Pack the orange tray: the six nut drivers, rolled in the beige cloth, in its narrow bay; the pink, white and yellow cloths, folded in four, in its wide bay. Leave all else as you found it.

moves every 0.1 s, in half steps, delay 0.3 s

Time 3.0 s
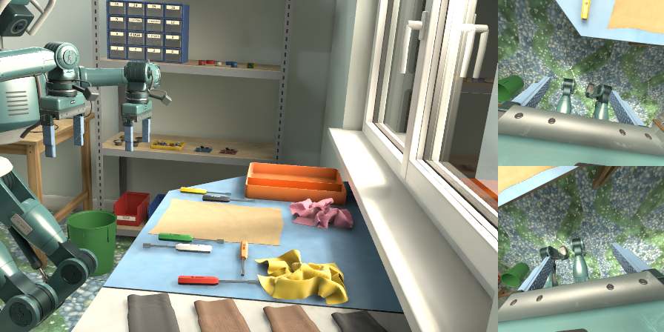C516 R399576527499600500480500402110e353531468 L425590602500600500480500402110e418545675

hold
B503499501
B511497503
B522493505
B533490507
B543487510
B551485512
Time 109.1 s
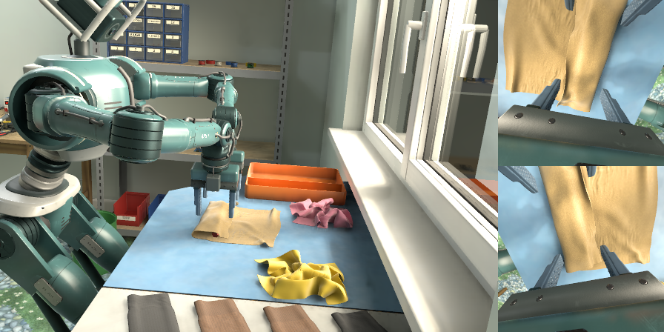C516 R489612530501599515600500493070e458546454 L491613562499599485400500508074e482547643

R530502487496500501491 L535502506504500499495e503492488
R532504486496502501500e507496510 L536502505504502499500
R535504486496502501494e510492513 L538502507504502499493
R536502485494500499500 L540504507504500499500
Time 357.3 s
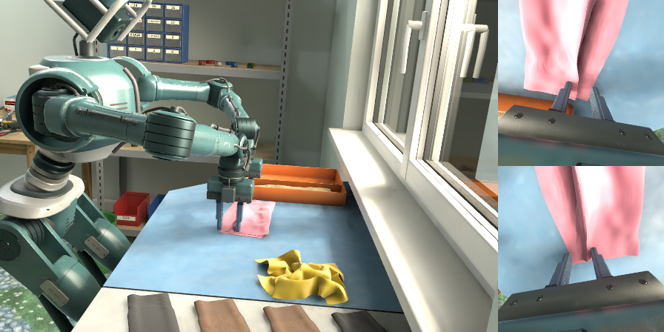C516 R497623532500600500599500488036e470548465 L504623583500600500401500512035e481553653

R490442490 L490440497
R493430480 L492428493
R494430469 L494432489e502462493
R497444462 L498444487
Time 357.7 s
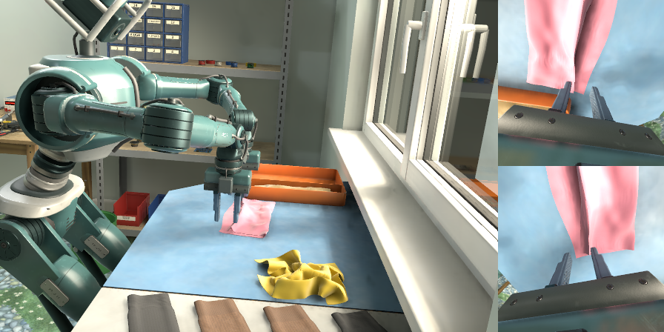C516 R495616532500600500599500488036e470544464 L501616583500600500401500512035e481550654

R498468474 L500468493
L500490497
R500500500
hold
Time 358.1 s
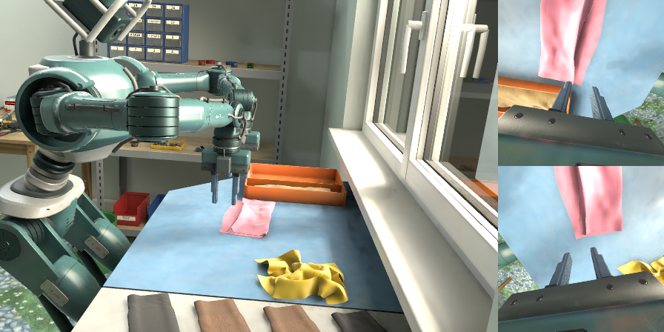C516 R494603525500600500599500488036e465538457 L501602581500600500401500512035e481543653

L502504499500500500503
L511526492500502500500
L521548481500504500500
L521554479500504500500
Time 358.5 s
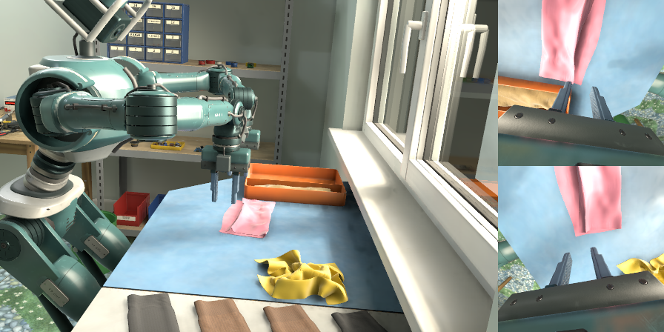C516 R494602525500600500599500488036e464538456 L501602581500600500401500512036e481543653

L517550482
L510542487
L506534491
L504528495
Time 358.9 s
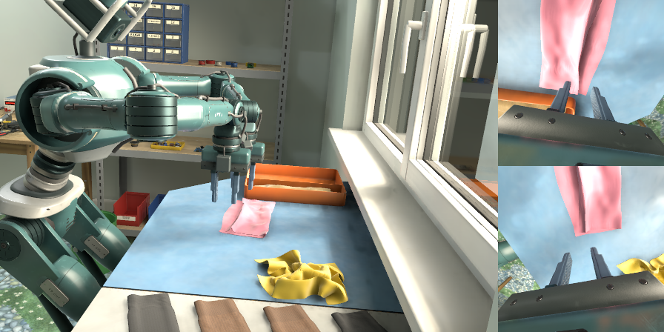C516 R494602525500600500599500488036e464538456 L504612577500600500401500514038e483547649

L502526496
L502522496
L502518496
L502510499
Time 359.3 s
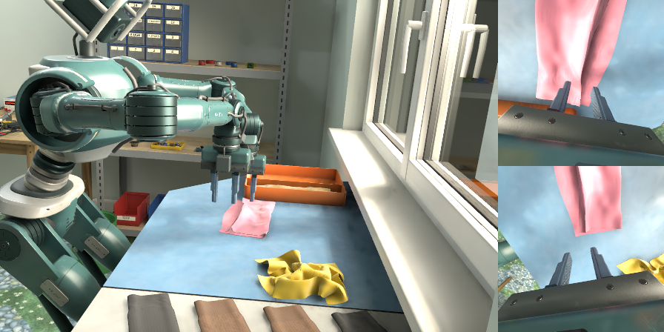C516 R494602525500600500599500488036e464538456 L506619575500600500401500514038e484551646

hold
L500500500
hold
L500500500500500500494
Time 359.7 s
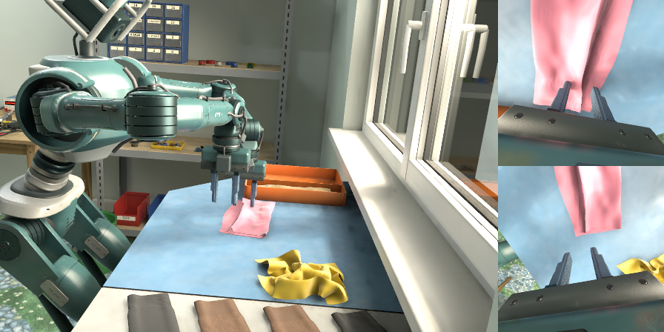C516 R494602525500600500599500488036e464538456 L506622575500600500401500514038e484553645

L500502500
L500504500500500500491
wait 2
L500500500500500500494
hold
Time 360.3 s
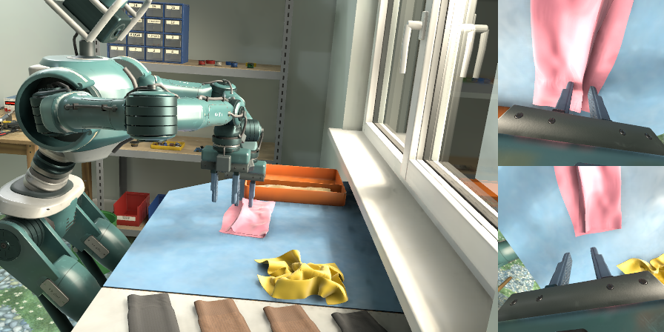C516 R494602525500600500599500488036e464538456 L506623575500600500401500514028e484554645

L502500499500500500495
Le502492496
hold
hold
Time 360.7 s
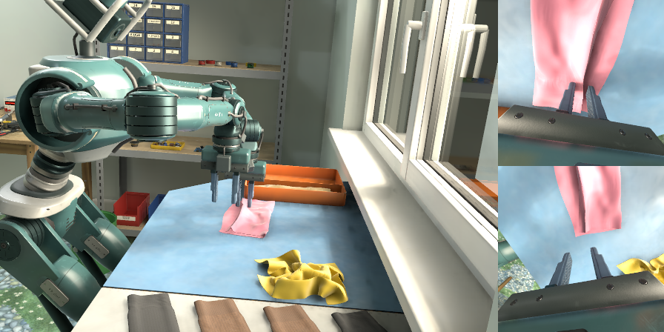C516 R494602525500600500599500488036e464538456 L506623575500600500401500514022e484554645

hold
L500500500500500500494
hold
hold
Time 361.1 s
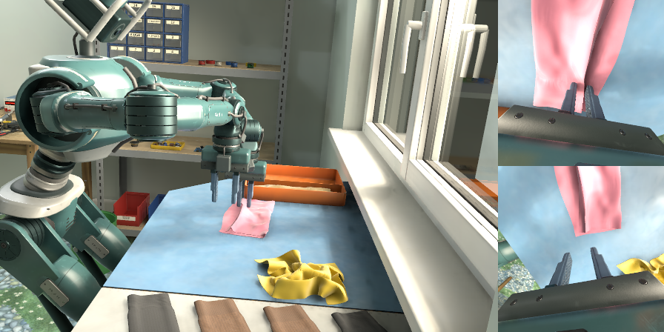C516 R494602525500600500599500488036e464538456 L506623575500600500401500514017e485553644

hold
L500500500500500500497
hold
hold
hold
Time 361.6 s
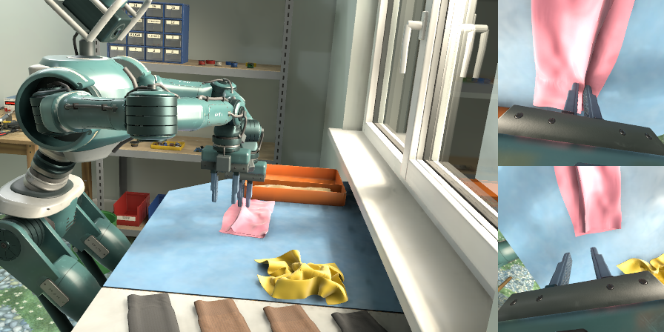C516 R494602525500600500599500488036e464538456 L506623575500600500401500514011e485553644

L500500500500500500495
hold
hold
hold
hold
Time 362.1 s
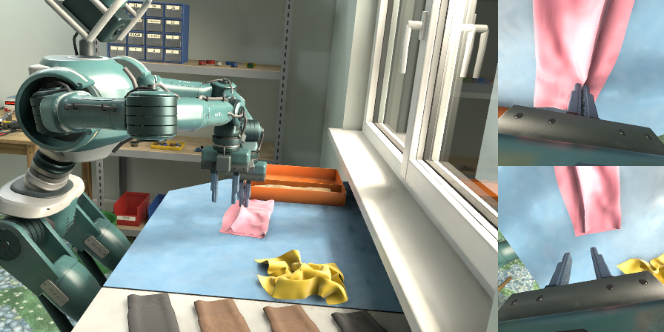C516 R494602525500600500599500488036e464538456 L506623575500600500401500514002e485553644

hold
L497490500500500510500
L493478500500500520500
L491476502501500522500
L491480502503502523500
L490488500502502526500
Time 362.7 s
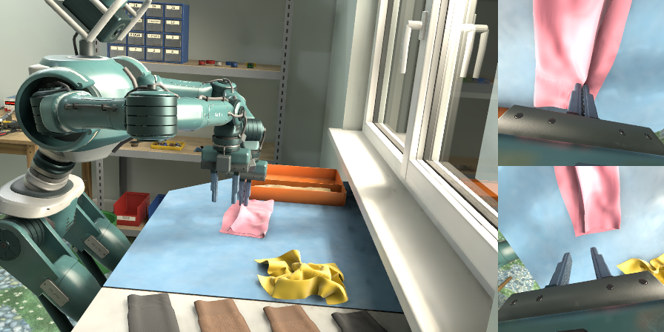C516 R494602525500600500599500488036e464538456 L506622575497600500401497514002e485553644

L490494500501500527500
L488496501502498529500
L488496501502500529500
L487496502502500529500
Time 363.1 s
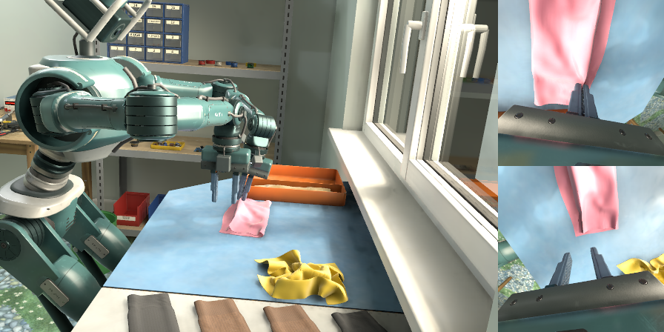C516 R494602525500600500599500488036e464538456 L504618575477597502404477515002e486553641

L486498501503500530500
L486498501503500530500
L487498500502500529500
L493498500501500517500
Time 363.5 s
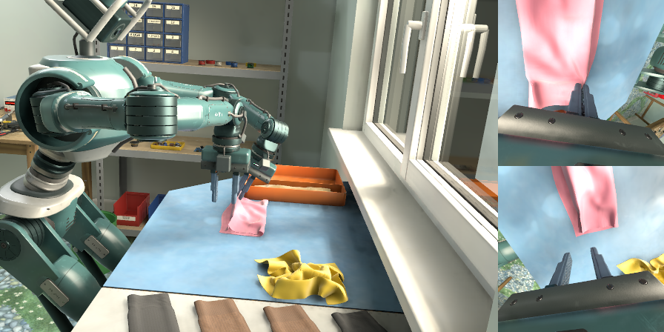C516 R494602525500600500599500488036e464538456 L501617575456590503411456513002e486556637

hold
hold
L500502503500500500500
hold
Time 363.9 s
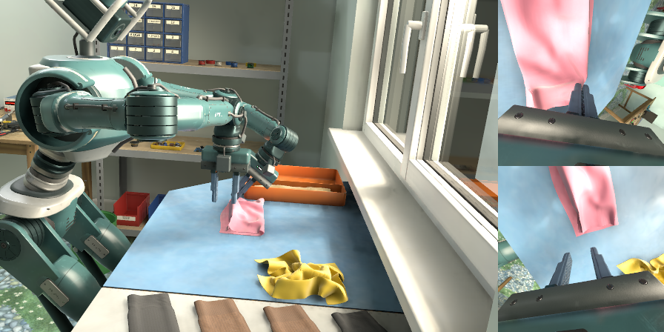C516 R494602525500600500599500488036e464538456 L499616575442581504420442513002e487559632

L500504500
L499510498502498496500
L499514498504496492500e501492504
L500514500503496490500
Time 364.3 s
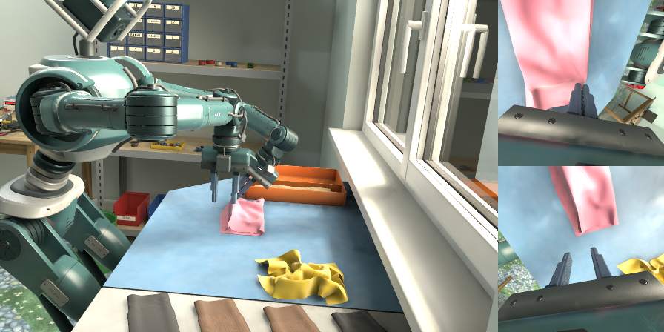C516 R494602525500600500599500488036e464538456 L499616576442581504420442513002e487559632

L502512499500498490500
L502512499500498490500
L502510499500498490500
L503508500499500488500
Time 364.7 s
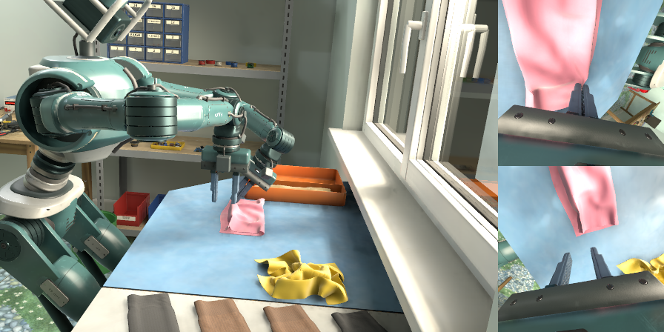C516 R494602525500600500599500488036e464538456 L499619575446584504416446510002e487558633

L503506500498500491510
L503506500499500496505
L500500500500500497506
L500496500
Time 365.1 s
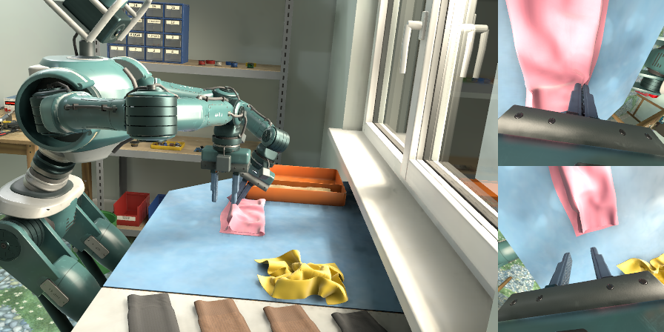C516 R494602525500600500599500488036e464538456 L499621575453588503412453510003e487558635

L502494499500500500509
L503490500
L504484499500500500503
L507476500500498497500
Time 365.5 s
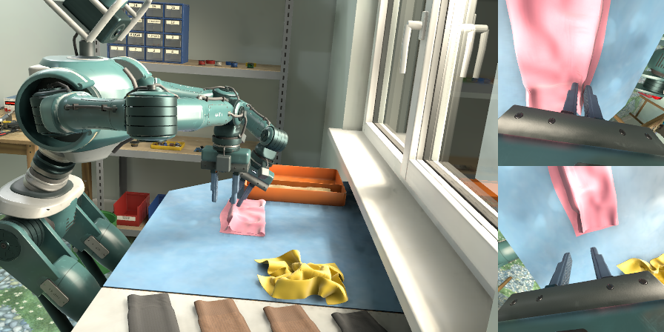C516 R494602525500600500599500488036e464538456 L499621575455589503411455510012e486558636

L510472497501496492503
L512468496502492486500
L514464495505488481500
L514462495505484476500
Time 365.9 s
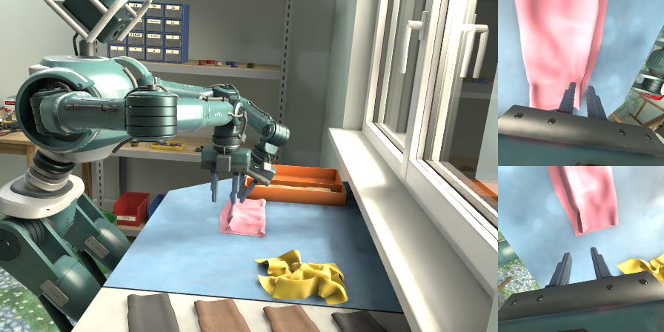C516 R494602525500600500599500488036e464538456 L501617575456590503411456509024e487556636

L514462492503482475504
L514464492504480472500e497462512
L511472494501486479500e498468507
Re499498498 L504488499500494490500
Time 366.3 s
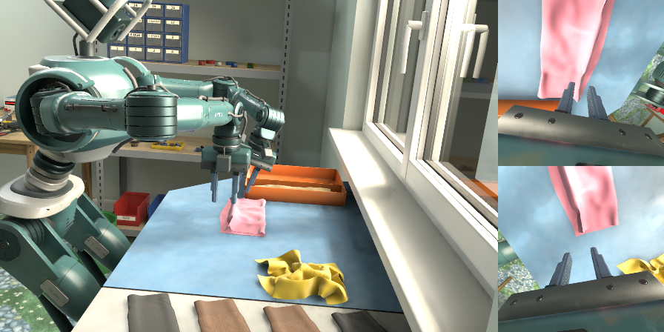C516 R494602525500600500599500488036e464538456 L504609574471596502404471499028e486550638

hold
hold
hold
hold
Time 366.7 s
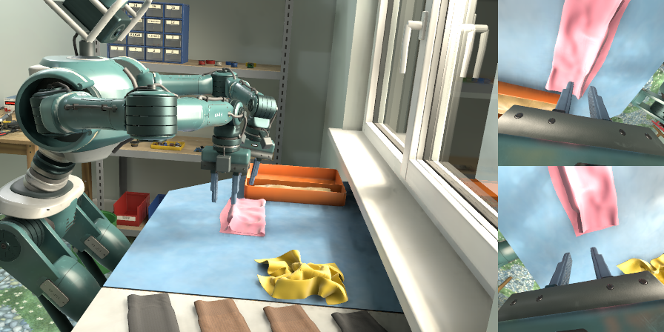C516 R494602525500600500599500488036e464538456 L506605573483599501402483490028e486544641

R510520530500496500491 L493516508500506493494
R519538558500492500483 L486534518498514484489
R521546564500492500500 L484540522497514482500
R518542557500492500492 L485536517498512484500
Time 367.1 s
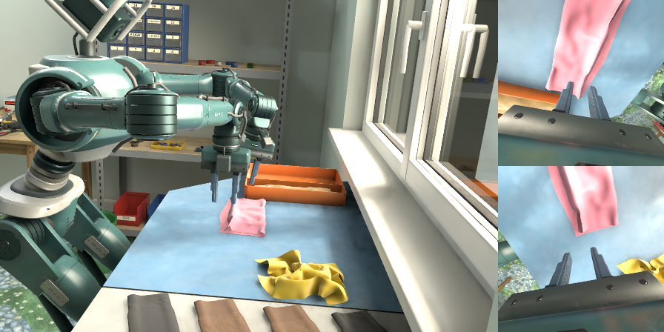C516 R494603525500600500599500488036e464537456 L506605573484599501402484491028e486544641

R515540546500494500500e525516546 L488532511499510486500
R512536539502496499500 L493530510499508488500
R507530525 L495528506
R502528513 L498526501500502500497
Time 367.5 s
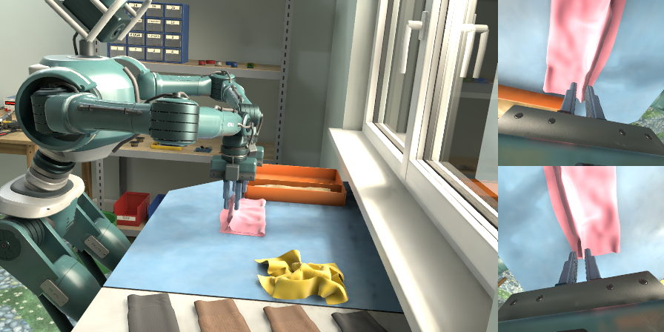C516 R498611537500600500600500494015e472542468 L502612577495600500400495500017e484547647

R500526507 L500524500
R502524506 L500522500
R501522504 L500520500
R500520503 L500518500
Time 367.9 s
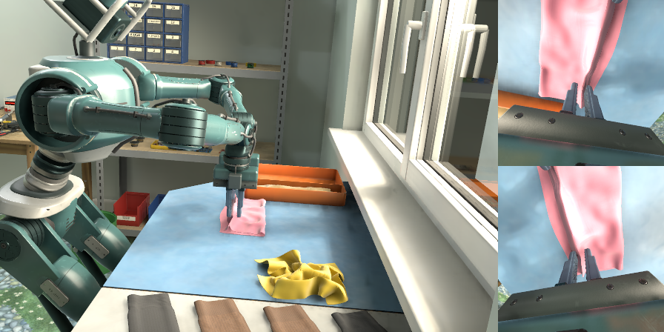C516 R500619543500600500600500496015e475546474 L501619578500600500400500504014e483550649

L500510500
hold
R500500500
hold
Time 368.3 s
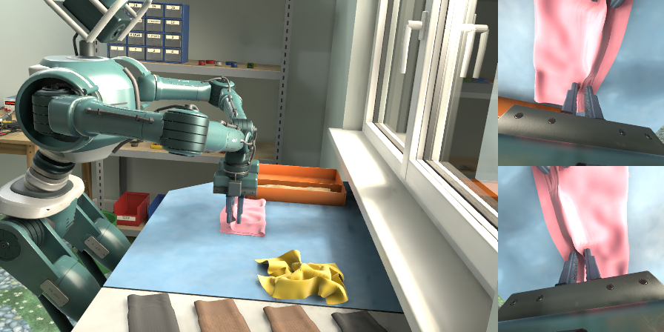C516 R500624545500600500600500496015e476549476 L501623578500600500400500504014e483552649

hold
R500502500
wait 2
R498502501500500500505 L500502500500500500506
R498502501500500500511 L500502500500500500512
R497502500
R497502500500500500506 L498500501500500500507
R497502500
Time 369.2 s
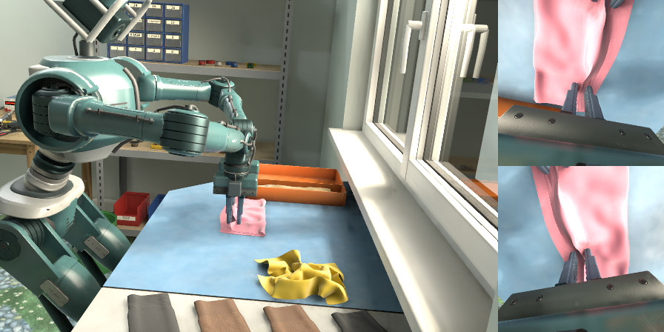C516 R500624545500600500600500496018e476549476 L501624578500600500400500504015e483552649

R497502500500500500505 L500500500500500500505
R497502500 L499500498
R497502500500500500506 L499500498500500500506
hold
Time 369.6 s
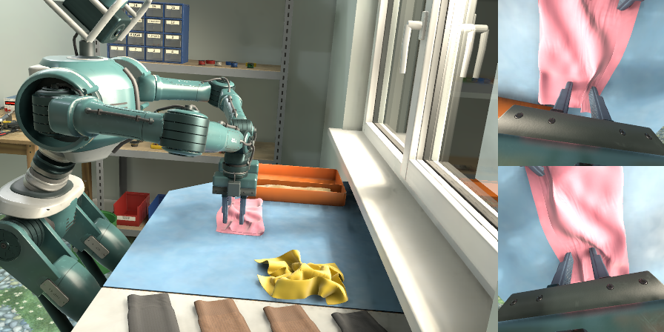C516 R499624545500600500600500496032e476549476 L501624578500600500400500504032e483552649

R497502500500500500506 L498500501500500500505
hold
hold
R500496500 L500496500
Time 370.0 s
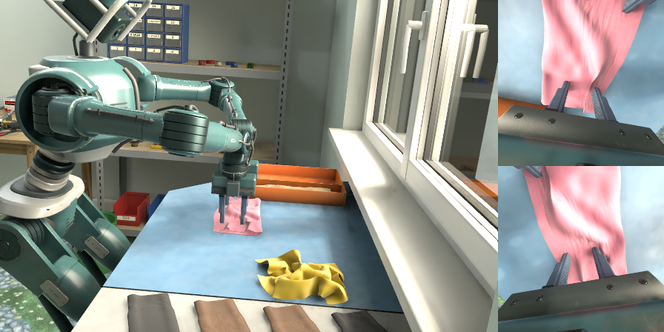C516 R499624545500600500600500496042e476549475 L501623578500600500400500504042e483552649

R499488498 L500486500
R498468494 L499468498
R499450486e492470483 L499452498
R499434468e484456469 L508438494
